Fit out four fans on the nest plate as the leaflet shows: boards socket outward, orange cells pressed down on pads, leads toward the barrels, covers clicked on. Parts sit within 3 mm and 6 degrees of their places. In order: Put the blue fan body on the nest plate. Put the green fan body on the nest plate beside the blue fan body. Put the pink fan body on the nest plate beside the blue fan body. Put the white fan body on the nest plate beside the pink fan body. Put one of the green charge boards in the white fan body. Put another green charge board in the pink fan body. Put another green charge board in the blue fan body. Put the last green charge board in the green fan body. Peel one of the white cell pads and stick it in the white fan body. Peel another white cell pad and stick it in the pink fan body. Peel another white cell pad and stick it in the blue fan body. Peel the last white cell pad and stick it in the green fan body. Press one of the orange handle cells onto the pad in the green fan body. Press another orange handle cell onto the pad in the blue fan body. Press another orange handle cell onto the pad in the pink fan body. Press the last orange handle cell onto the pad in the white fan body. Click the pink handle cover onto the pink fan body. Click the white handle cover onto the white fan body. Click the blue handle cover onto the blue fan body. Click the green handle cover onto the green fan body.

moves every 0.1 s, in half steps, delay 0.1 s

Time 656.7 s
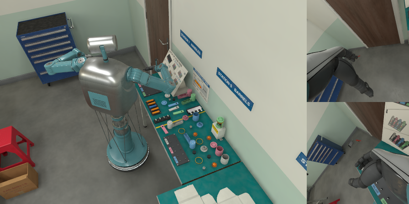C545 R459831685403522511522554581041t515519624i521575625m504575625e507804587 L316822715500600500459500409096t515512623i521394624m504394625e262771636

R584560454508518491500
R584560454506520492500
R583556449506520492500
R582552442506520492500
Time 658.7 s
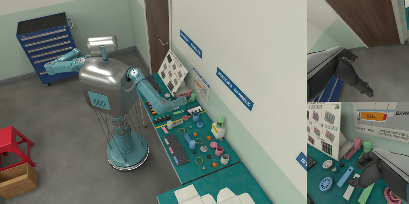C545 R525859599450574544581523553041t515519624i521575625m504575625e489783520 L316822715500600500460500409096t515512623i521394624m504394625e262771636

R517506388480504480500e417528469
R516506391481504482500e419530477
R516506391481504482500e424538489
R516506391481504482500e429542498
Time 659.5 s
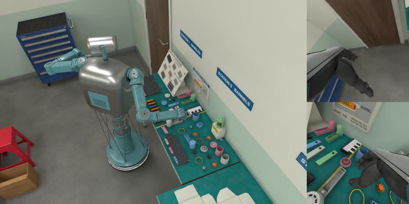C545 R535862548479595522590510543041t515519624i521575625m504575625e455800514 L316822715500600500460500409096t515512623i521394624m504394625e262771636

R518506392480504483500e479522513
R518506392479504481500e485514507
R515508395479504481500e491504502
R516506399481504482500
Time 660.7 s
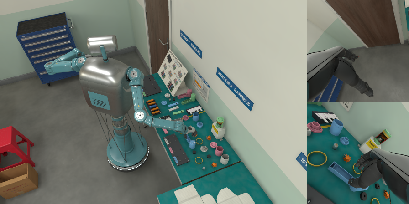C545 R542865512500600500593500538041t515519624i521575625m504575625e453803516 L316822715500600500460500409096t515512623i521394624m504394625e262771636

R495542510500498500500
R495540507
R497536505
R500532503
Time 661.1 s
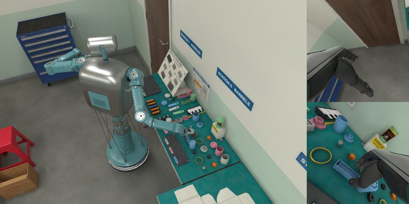C545 R541874514500600500592500538041t515519624i521575625m504575625e453806519 L316822715500600500460500409096t515512623i521394624m504394625e262771636

R501526502
R500520500
R500512500
R500504500
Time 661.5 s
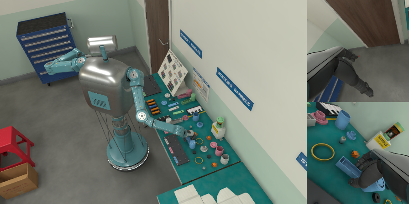C545 R541878514500600500592500538041t515519624i521575625m504575625e455808521 L316822715500600500460500409096t515512623i521394624m504394625e262771636

hold
Rt500503500i500498500m500498500
Rt500505500i500496500m500496500
Rt500505500m500496500
Rt500505500i500496500m500496500
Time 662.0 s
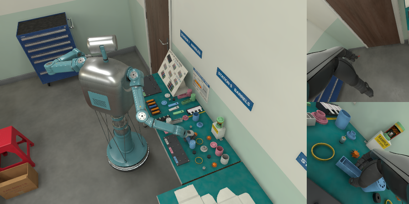C545 R541878514500600500592500538034t515523624i521572625m504572625e455808521 L316822715500600500460500409096t515512623i521394624m504394625e262771636

Rt500504500i500496500m500496500
Rt500504500i500496500m500496500
Rt500504500i500496500m500496500
Rt500505500i500496500m500496500
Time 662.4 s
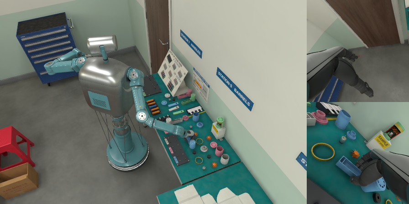C545 R541878514500600500592500538025t515527625i521567625m504567625e455808521 L316822715500600500460500409096t515512623i521394624m504394625e262771636

Rt500505500i500496500m500496500
Rt500500499i500501500m499500500
Rt501507498i500496499m500498499
Rt501515495i500491497m500496498
R500498500t502521493i499487496m501493497
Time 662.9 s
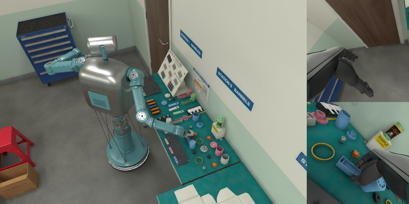C545 R541878514500600500592500538021t515530624i521565625m504566625e455808521 L316822715500600500460500409096t515512623i521394624m504394625e262771636

R500484500
R500466506500496500500
R492450528500490500500
R482444553500482500500
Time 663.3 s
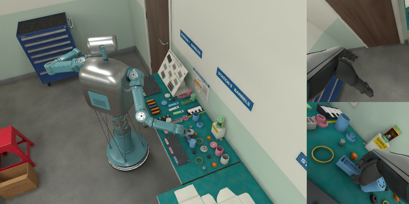C545 R540872516500600500591500542019t515531624i520565625m505566625e452806519 L316822715500600500460500409096t515512623i521394624m504394625e262771636

R473456579500474500500
R469472596500470500500
R468486604500470500500
R467494605501472502500
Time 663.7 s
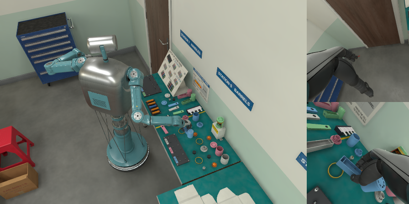C545 R535865532500600499582500557019t515531624i520565625m505566625e447804517 L316822715500600500460500409096t515512623i521394624m504394625e262771636

R467498605501474502500
R465498607502476499500
R467500608502476499500
R468500607501476502500
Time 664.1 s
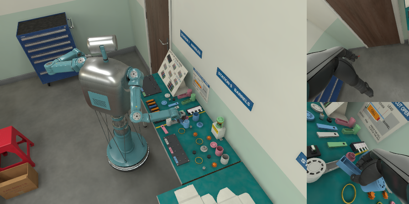C545 R526865558501600499569500573019t515531624i520565625m505566625e444807519 L316822715500600500460500409096t515512623i521394624m504394625e262771636

R467500605501476502500
R464498605501476502500
R461498605500476500500
R461500605502476499500t501518494e515530527
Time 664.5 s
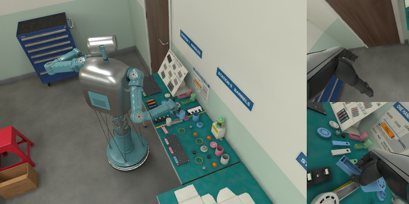C545 R519865577500600499556501583019t515531624i520565625m505566625e445810521 L316822715500600500460500409096t515512623i521394624m504394625e262771636

R460500603503476500500e516532531
R457500603501476502500e523530533
R453498602500474500500e524530534
R452498600500476500500
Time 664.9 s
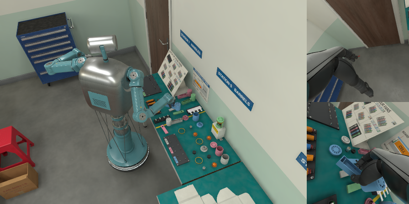C545 R509865602500600500538500592019t515531624i520565625m505566625e451818530 L316822715500600500460500409096t515512623i521394624m504394625e262771636

R450500599500476500500
R449500600501476502500
R448500598501476502500
R443498597500476500500e521532561
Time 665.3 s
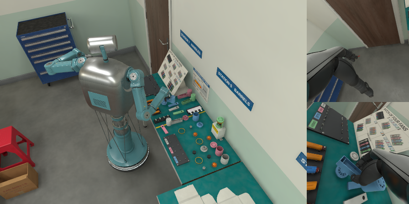C545 R499865621500600500524500597019t515531624i520565625m505566625e455823537 L316822715500600500460500409096t515512623i521394624m504394625e262771636

R442498595500476500500e515530566
R439500595501476502500e515528569
R439500595501476502500e515526572
R441498594501476502500e511524577
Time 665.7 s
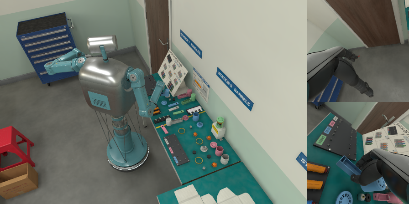C545 R485865644500600499504501600019t515531624i520565625m505566625e460831555 L316822715500600500460500409096t515512623i521394624m504394625e262771636

R441498594500476500500
R439500595502476499500
R438500593503474500500
R440502592501472502500e527498580
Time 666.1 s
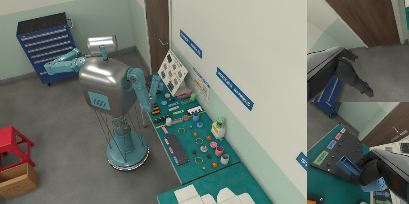C545 R473865661500600500488501599019t515531624i520565625m505566625e461833569 L316822715500600500460500409096t515512623i521394624m504394625e262771636

R441508591501472502500e533492580
R446514584501474502500e533488575
R460524561501482502500e520490554
R479530534502490499500
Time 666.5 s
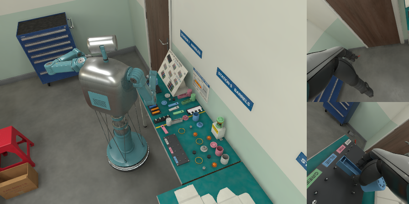C545 R460868681500600499468501595019t515531624i520565625m505566625e468832589 L316822715500600500460500409096t515512623i521394624m504394625e262771636

R491522513
R497508503501500502500
hold
hold
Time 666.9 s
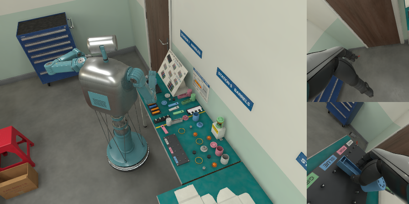C545 R459871682500600500466500594019t515531624i520565625m505566625e467832590 L316822715500600500459500409096t515512623i521394624m504394625e262771636

hold
R499500496503500497500
R501502492506500495500
R501504492
R500506494504500499500
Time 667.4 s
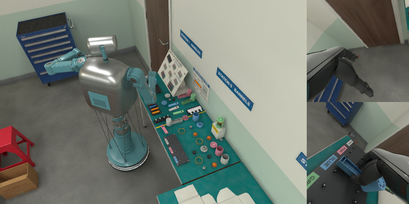C545 R459871682501600502466499594019t515531624i520565625m505566625e467832588 L316822715500600500460500409096t515512623i521394624m504394625e262771636

R500510497
R500512497502500499500
R500510500
R500510500
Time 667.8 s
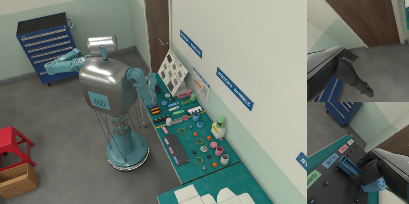C545 R459873681502600504466497594019t515531624i520565625m505566625e466832586 L316822715500600500460500409096t515512623i521394624m504394625e262771636

R500510500
R500512500
R500510500
R498510501
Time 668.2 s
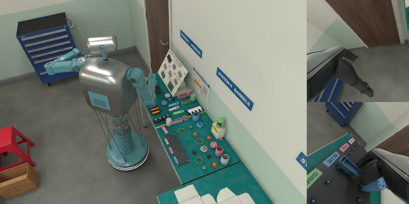C545 R459876681502600504466497594019t515531624i520565625m505566625e466832586 L316822715500600500460500409096t515512623i521394624m504394625e262771636

hold
R500500500
hold
hold
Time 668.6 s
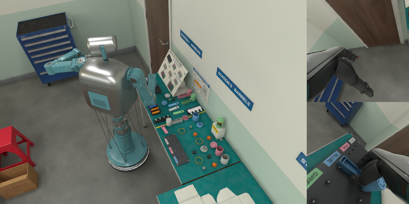C545 R459876681502600504466497594019t515531624i520565625m505565625e466832586 L316822715500600500460500409096t515512623i521394624m504394625e262771636

hold
Rt502517495i500487496m500493497
hold
Rt502515496i500489497m500494498
Rt501506498i500496499m500498499
Rt500500499i500501500m500501500
Rt500499500i499501500m500501500
Rt500499500i499502500m500502500
Rt500498500i500502500m500502500
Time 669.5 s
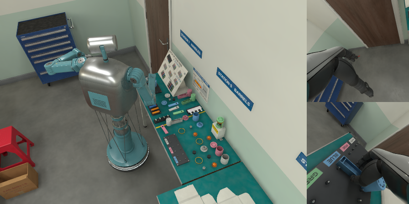C545 R459876681502600504466497594024t515528624i520567625m504567625e466832586 L316822715500600500460500409096t515512623i521394624m504394625e262771636

Rt500495500i500505500m500505500
Rt500493500i500506500m500505500
Ri500504500
Ri501502500
hold
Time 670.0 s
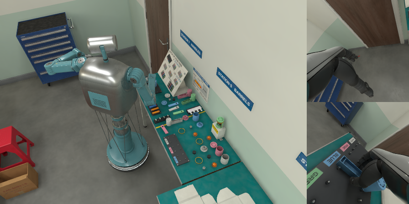C545 R459876681502600504466497594035t515522624i520572625m504572625e466832586 L316822715500600500460500409096t515512623i521394624m504394625e262771636

R500490500
R500478500t501497500i500502500m500502500
R505460496i500503500m500503500
R509446489
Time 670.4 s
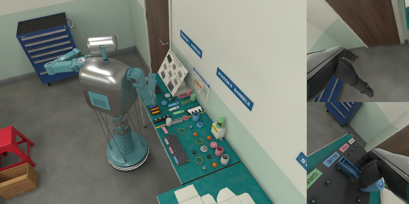C545 R459874681502600504466497594037t515521624i521573625m504573625e466832586 L316822715500600500460500409096t515512623i521394624m504394625e262771636

R528440468498498501500
R549442447498496501500
R563458429498496501500
R569476421498496501500
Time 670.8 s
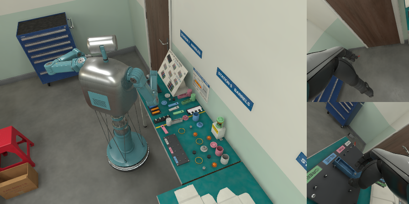C545 R467860673502600504465497594042t515519624i521575625m504576625e475830578 L316822715500600500459500409096t515512623i521394624m504394625e262771636

R574490417497496500500e539476426
R575496419497496500500e535472427
R578500422498496501500e533468431
R582500426498496501500e532466436
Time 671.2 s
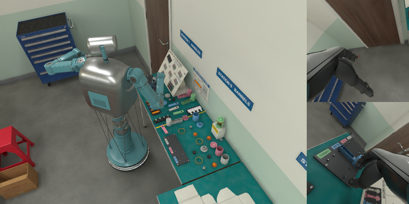C545 R483858655502600503462498593042t515519624i521575625m504576625e484824562 L316822715500600500460500409096t515512623i521394624m504394625e262771636

R586500431
R588500434497498500500
R592502439
R596502443498498501500
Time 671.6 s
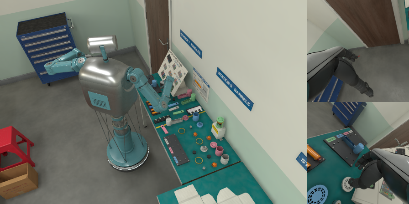C545 R499858642501600502461498592042t515519624i521575625m504576625e488818553 L316822715500600500459500409096t515512623i521394624m504394625e262771636

R599500449498496501500e528474492
R600500453e528476505
R601502458497498500500e532476512
R602504459497496500500
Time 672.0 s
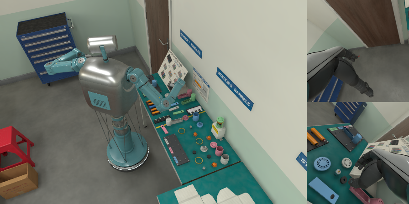C545 R523858630500600502458499591042t515519624i521575625m504576625e496810552 L316822715500600500459500409096t515512623i521394624m504394625e262771636

R601510460
R595516463497498500500
R569522472497498500500
R541524483
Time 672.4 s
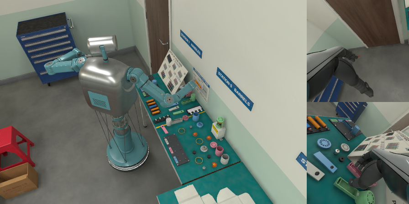C545 R541860623499600501456499590042t515519624i521575625m504576625e502807557 L316822715500600500459500409096t515512623i521394624m504394625e262771636

R518518493
R506508498
hold
hold
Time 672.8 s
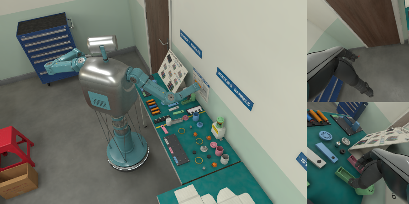C545 R547864621499600500456500590042t515519624i521575625m504576625e504806561 L316822715500600500460500409096t515512623i521394624m504394625e262771636

R498518501
R497536503
R497542503
R497540503500498497500
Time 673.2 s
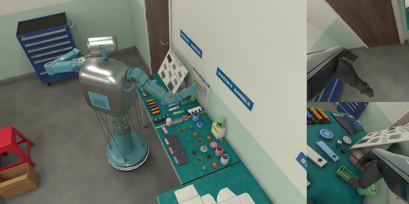C545 R547868621500600500456500590042t515519624i521575625m504576625e504807562 L316822715500600500460500409096t515512623i521394624m504394625e262771636

R498536501
R498530501
R500526500
R500522500
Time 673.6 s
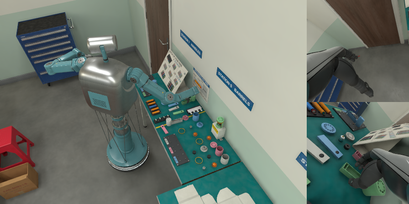C545 R546875621501600500455500589042t515519624i521575625m504576625e503809565 L316822715500600500460500409096t515512623i521394624m504394625e262771636

R500512500
hold
hold
Rt500504500i500496500m500496500
hold
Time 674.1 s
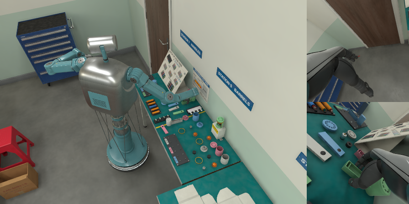C545 R546878621501600500455500589042t515519624i521575625m504576625e502810567 L316822715500600500460500409096t515512623i521394624m504394625e262771636

Ri500496500m500496500
Rt500503500i500496500m500496500
Ri500496500m500496500
Rt499502500i500496500m500496500
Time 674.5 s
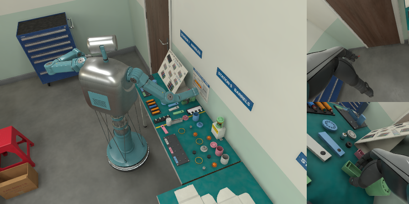C545 R546878621501600500455500589032t516523624i521570625m504570625e502810567 L316822715500600500460500409096t515512623i521394624m504394625e262771636

Rt499503500i500496500m500496500
Ri500496500m500496500
Rt500503500i500496500m500496500
Rt500503500i500496500m500496500
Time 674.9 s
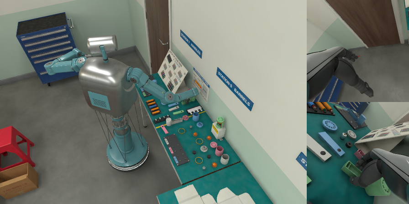C545 R546878621501600500455500589024t515526624i521565625m504565625e502810567 L316822715500600500460500409096t515512623i521394624m504394625e262771636

Ri500496500m500496500
Rt500499500i499500500m499500500
Rt501507499i499496499m500498499
Rt502516496i499491497m500496498
Rt502521494i500488496m500494498
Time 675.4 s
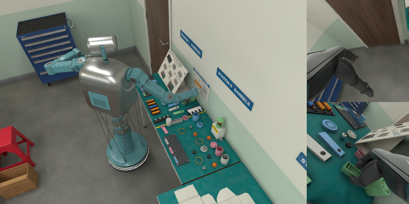C545 R546878621501600500455500589021t515527624i521563625m504564625e502810567 L316822715500600500460500409096t515512623i521394624m504394625e262771636

Rt502519494
R500492500t502519494i500487495m500492497
R500476500
R486460499500502500500
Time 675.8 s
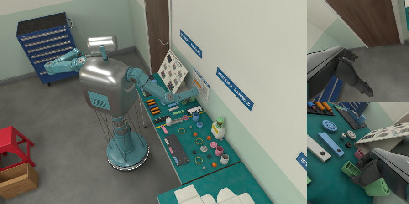C545 R546876621501600500455500589019t515528624i521562625m504563625e502809565 L316822715500600500460500409096t515512623i521394624m504394625e262771636

R462444499i499487496
R434446497500502500500
R410462496501504502500
R395480495501504502500
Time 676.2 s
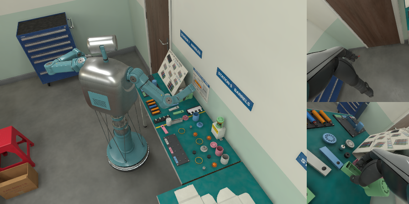C545 R533866620501600500457501590019t515528624i521562625m504563625e497809551 L316822715500600500460500409096t515512623i521394624m504394625e262771636

R391490496
R389494501501502502500
R390498508500504503500
R394500518
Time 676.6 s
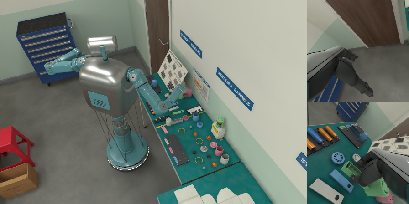C545 R510864620501600500460500592019t515528624i521562625m504563625e485812540 L316822715500600500460500409096t515512623i521394624m504394625e262771636

R396500529500502500500t501520494
R402500543e461530507
R407500554501502502500
R414500566501504502500
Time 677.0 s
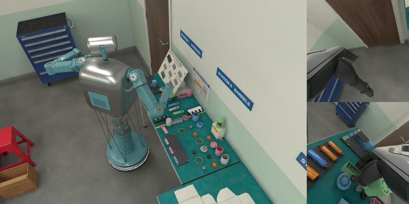C545 R491865627501600500461501592019t515528624i521562625m504563625e479816539 L316822715500600500460500409096t515512623i521394624m504394625e262771636

R421498577
R428500581501502502500e476546571
R431502586501504502500e470544579
R434506586e469540583
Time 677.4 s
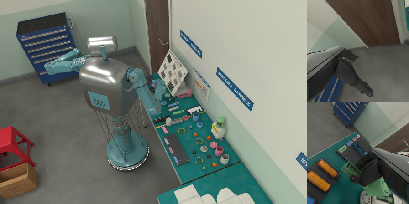C545 R472865646500600500464500593019t515528624i521562625m504563625e472827555 L316822715500600500460500409096t515512623i521394624m504394625e262771636

R437510586500502500500e466532583
R448520571500502500500
R466528546
R483526520
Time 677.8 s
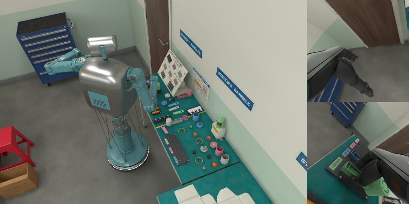C545 R462868660500600499465501594019t515528624i521562625m504563625e467832567 L316822715500600500460500409096t515512623i521394624m504394625e262771636

R494512505
R500504500
hold
hold
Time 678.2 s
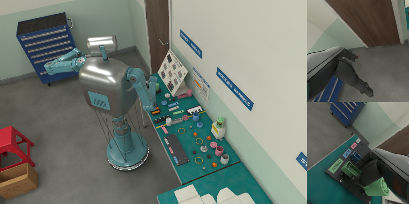C545 R460871661500600500465500594019t515528624i521562625m504563625e465832569 L316822715500600500459500409096t515512623i521394624m504394625e262771636

R500500500502502496500
R498504504505506490500
R495508504505506490500
R496510501
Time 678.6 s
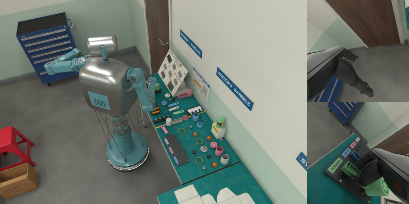C545 R460872662505600502468500595019t515528624i521562625m504563625e463833568 L316822715500600500460500409096t515512623i521394624m504394625e262771636

R498510501
R501510502t500520494m501493497
R500510500
R500510500
